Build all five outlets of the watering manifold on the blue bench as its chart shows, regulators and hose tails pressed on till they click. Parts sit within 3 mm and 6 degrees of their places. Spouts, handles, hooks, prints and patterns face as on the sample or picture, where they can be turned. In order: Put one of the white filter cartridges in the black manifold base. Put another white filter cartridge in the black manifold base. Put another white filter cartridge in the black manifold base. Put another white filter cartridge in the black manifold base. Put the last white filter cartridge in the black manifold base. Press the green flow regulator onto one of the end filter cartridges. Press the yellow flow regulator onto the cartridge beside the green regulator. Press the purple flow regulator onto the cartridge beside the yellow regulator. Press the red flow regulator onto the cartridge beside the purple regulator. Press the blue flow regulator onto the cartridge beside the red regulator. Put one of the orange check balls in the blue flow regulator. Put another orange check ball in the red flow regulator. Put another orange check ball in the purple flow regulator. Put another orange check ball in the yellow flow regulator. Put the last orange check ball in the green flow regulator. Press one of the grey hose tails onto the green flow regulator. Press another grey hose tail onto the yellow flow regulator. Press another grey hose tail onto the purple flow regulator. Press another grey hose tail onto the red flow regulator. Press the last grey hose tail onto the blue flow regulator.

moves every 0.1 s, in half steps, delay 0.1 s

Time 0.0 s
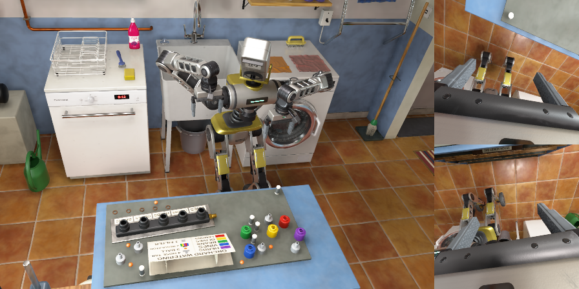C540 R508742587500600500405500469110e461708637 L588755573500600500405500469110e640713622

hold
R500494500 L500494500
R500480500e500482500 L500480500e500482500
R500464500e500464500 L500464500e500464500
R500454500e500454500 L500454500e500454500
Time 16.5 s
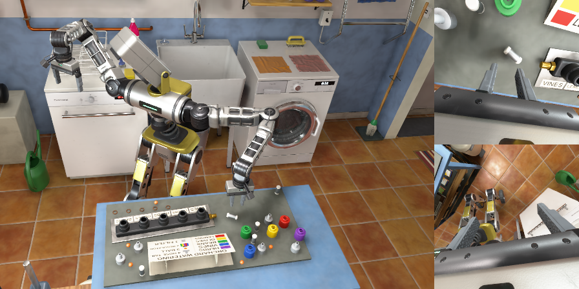C540 R359726599500600500411500545110e361692668 L541805513500600500402500482035e576736575

L420504490
L442522492
L471518496
L492506499
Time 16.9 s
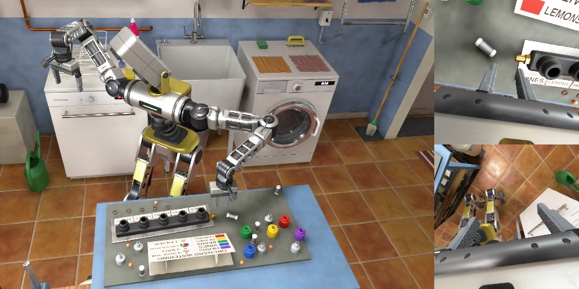C540 R359726599500600500411500545110e361692668 L528807511500600500402500482035e574738565

hold
L500500500
L498498498
L490486485
L481474468
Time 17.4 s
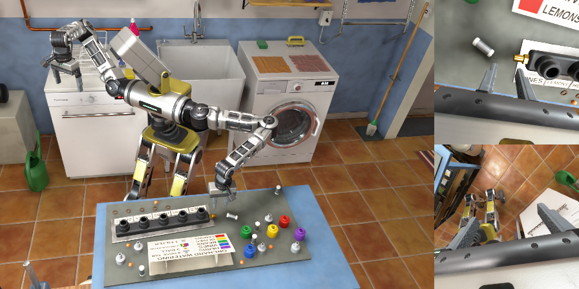C540 R359726599500600500411500545110e361692668 L527807511500600500402500482035e574739564

L470480446
L459490429
L454496422
L452498420
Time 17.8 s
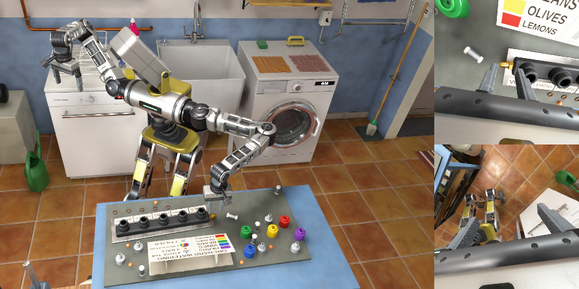C540 R359726599500600500411500545110e361692668 L520803498500600500402500482035e568743549

L452502422
L455506426
L465518441e458510446
L476528459
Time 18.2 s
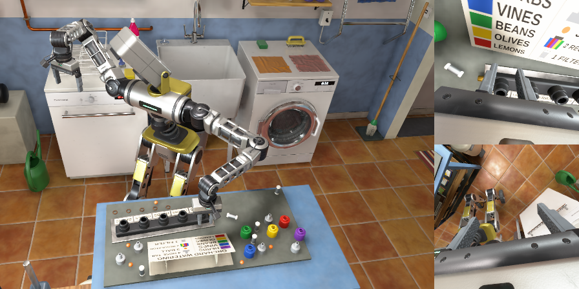C540 R359726599500600500411500545110e361692668 L510804482500600500402500482035e558747534

L489518479
hold
hold
hold
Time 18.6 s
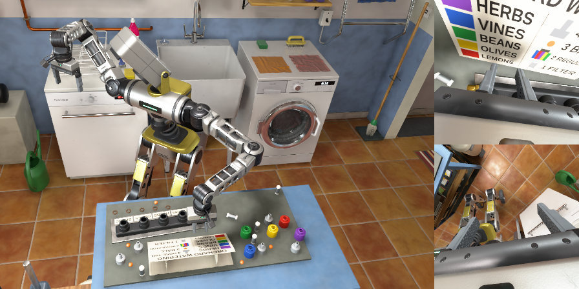C540 R359726599500600500411500545110e361692668 L507807478500600500402500482035e556748532

L493482483498500500500
L485460464494500499500
L476440449491500497500
L475430441490500498500
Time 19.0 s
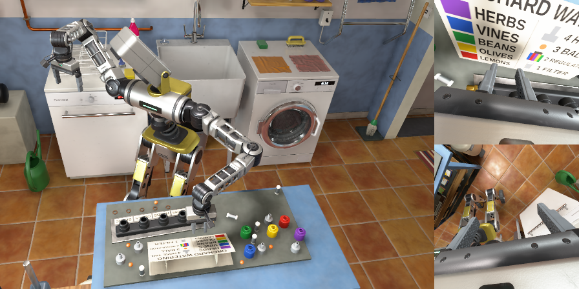C540 R359726599500600500411500545110e361692668 L505801473501600497402500482035e552747528

L474426435490500498500
L472426433490500498500
L472426433490500498500
L474432435490500498500
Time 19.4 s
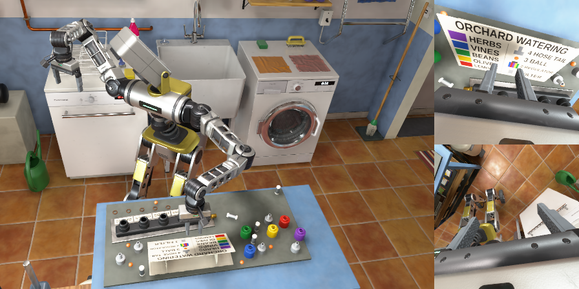C540 R359726599500600500411500545110e361692668 L499785459502599490402500482035e540743520

L478454445490500499500
L481480456492500499500
L490494473
hold
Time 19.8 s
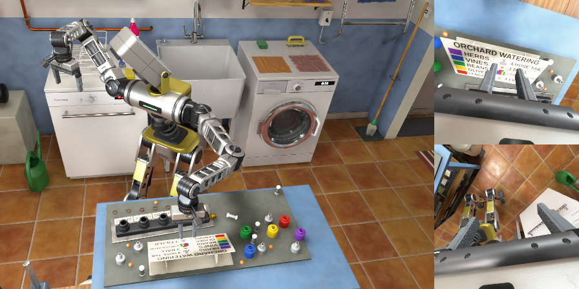C540 R359726599500600500411500545110e361692668 L495777448503599484402500482035e531740515

L500500500498500500500
hold
L500502500
hold
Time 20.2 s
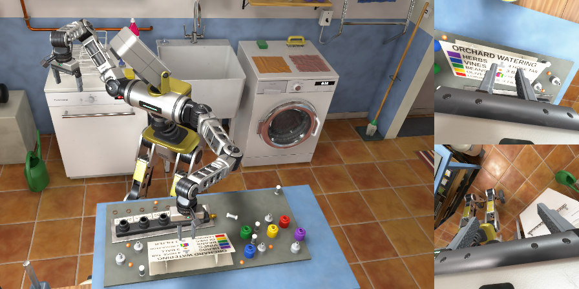C540 R359726599500600500411500545110e361692668 L495777448503598483402500482035e532740515

hold
hold
L498500500
hold
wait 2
